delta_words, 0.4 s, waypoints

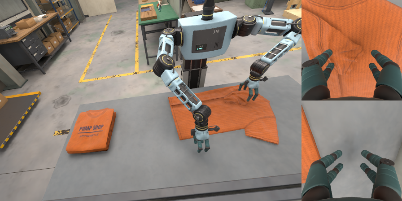R 175 762 362, 2 97 -26, 6 -26 -96, 43, tips 19 -30 131, 19 30 131, -19 30 131, -19 -30 131. L 572 753 714, 0 100 1, 10 1 -100, 90, tips 18 53 131, 19 -53 131, -19 -53 131, -19 53 131. Base. Camera 1635, -10 71 70, 99 13 0

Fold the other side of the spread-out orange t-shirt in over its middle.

R left 11 down 4 away 17 tipaway 2 ccw 1 close 3t500501500i500499500m500499500r500502500 L right 5 up 4 near 59 cw 5 close 13t500493499i500507499m500507499r500493499 B500500500
